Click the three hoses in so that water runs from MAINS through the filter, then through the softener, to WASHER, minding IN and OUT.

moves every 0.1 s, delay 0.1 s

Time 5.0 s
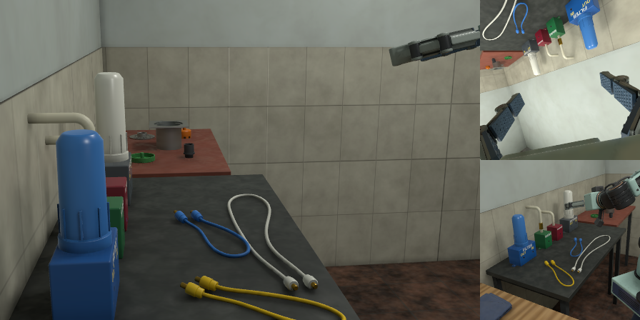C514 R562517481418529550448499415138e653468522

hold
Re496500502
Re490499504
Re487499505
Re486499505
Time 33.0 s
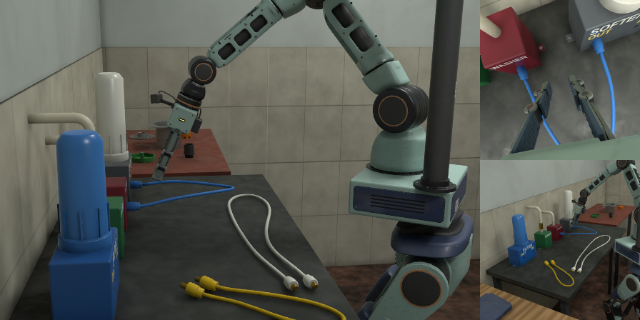C514 R450600620460592500496499600035e547482628

R518501438500504501500e503486455
R518501437500505501500e504489454
R518501437500505501500
R518501439500504501500
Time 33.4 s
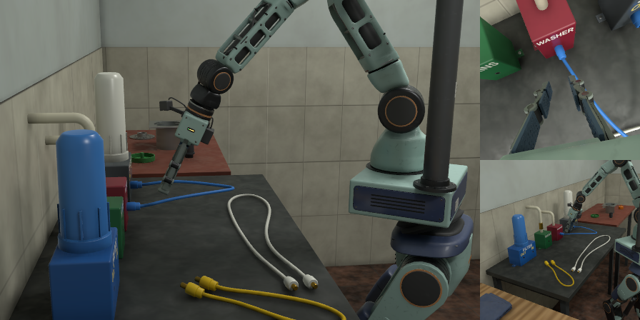C514 R457600593458591503503498600035e549477609

R518502437500504501500
R518501438500505501497
R518501438500505501500
R518501438499504502500
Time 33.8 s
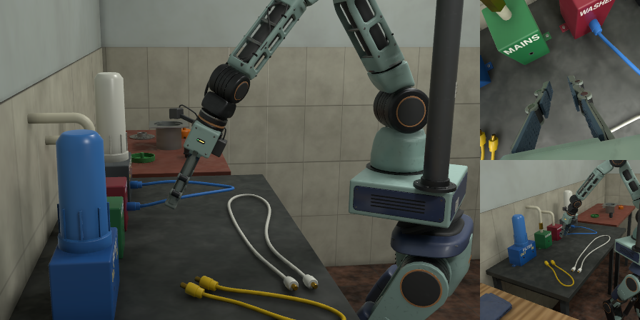C514 R464601570457590506509498600032e551476595

R519502436499504502500
R519501437500504502500
R518501439500504502500
R517503439499504502500
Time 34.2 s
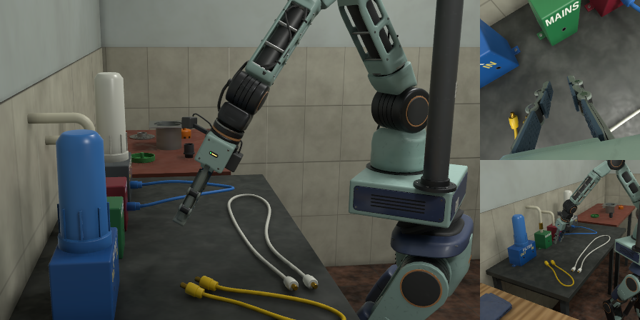C514 R472601543455589509515498599032e553478580

R516506443499504501500
R515511447500504501500
R514516454500504502500
R512520460499503502500
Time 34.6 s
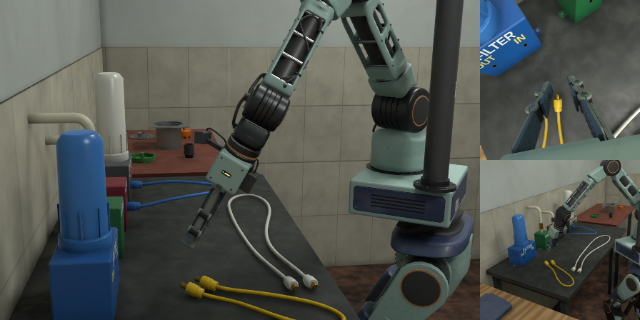C514 R478604519453588512522498598032e552485565

R510521467499502502500
R506517476499502501500
R505512483
R503507490
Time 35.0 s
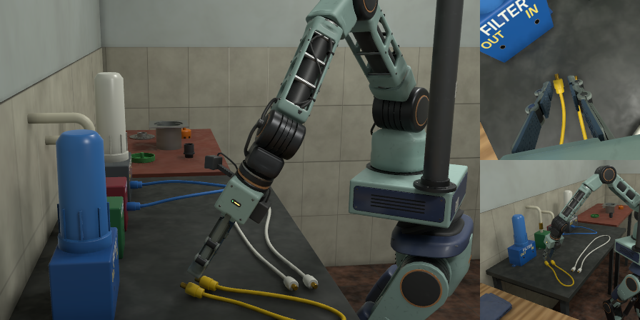C514 R482612506452587513526499597032e552493553

R501503496500500501500
hold
hold
hold
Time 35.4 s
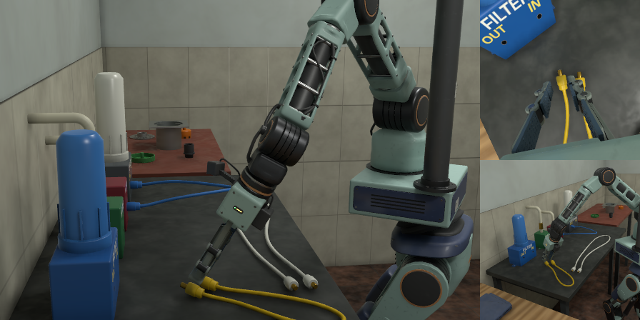C514 R482614504451586513526499597032e552495551

R500504501501501504497e502503495
R499509501502502508500
R499514501503503511500
R498516501503503512500
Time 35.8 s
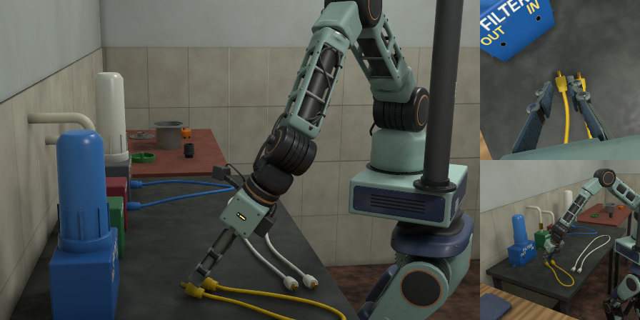C514 R482616505445582516528500596029e553497548

R498515501502502509500
R498513501
R497509501
R498507501
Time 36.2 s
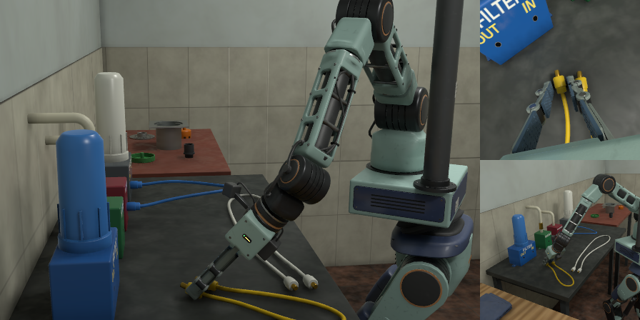C514 R481622505437575520530500595029e557503539

hold
R500501500
R500501500500500500470
hold
hold
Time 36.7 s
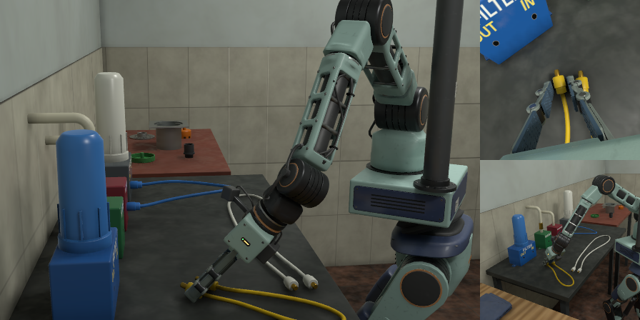C514 R481623505437575520530500595029e557504539

hold
hold
hold
hold
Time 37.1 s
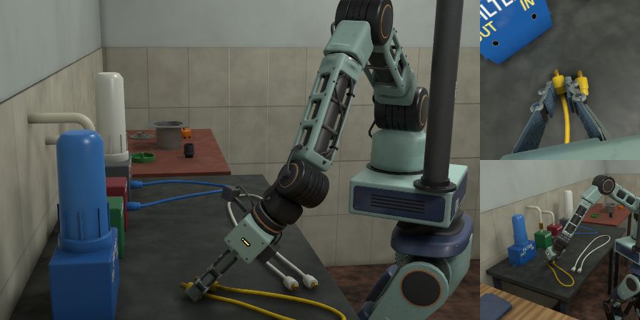C514 R481623505437575520530500595020e557504539

hold
R500497500
R499492500499500499500
R498486501498500495500
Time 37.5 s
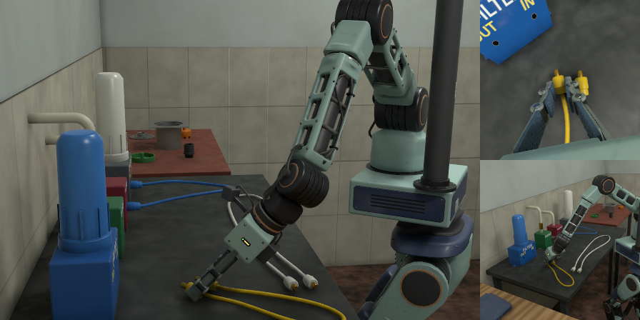C514 R481622505437575519530500595020e557503540

R497481503498500491500
R492477505497500487500
R487476507496500486500
R479479510496497488500
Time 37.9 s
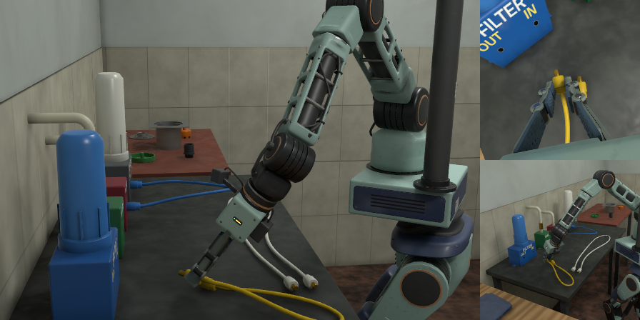C514 R479614507449584516530500595019e550496552

R473484512497492491500
R468492513498486494500
R467500511500481496500
R470507508500479497500
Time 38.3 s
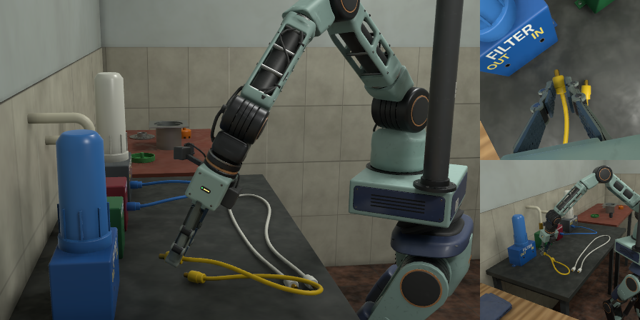C514 R469609511458590508519500598019e543494561

R477511504500480498500
R484509502500485499500
R490506501500490499500
R495502500
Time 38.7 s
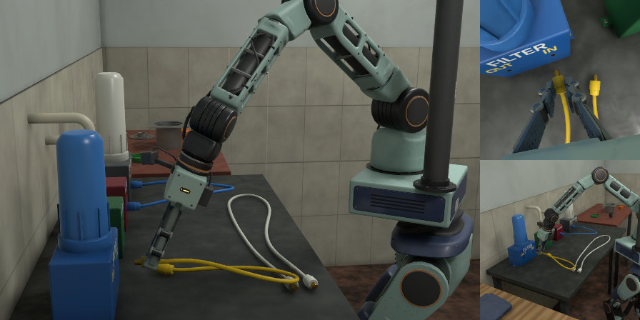C514 R458612514460592497492500600019e534497569

R499501500
hold
hold
R500500501500500499500
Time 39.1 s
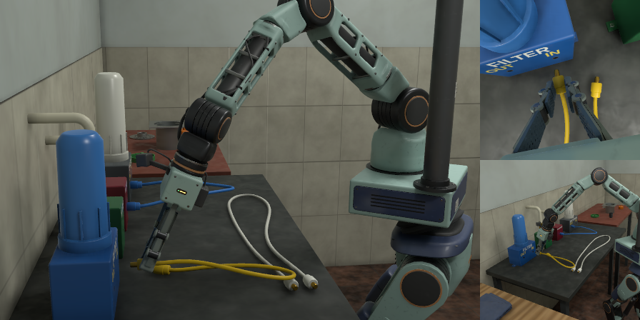C514 R457613513461592495488500599019e532498570

hold
R498500500
R495500500500499499500
R492499500501499498500
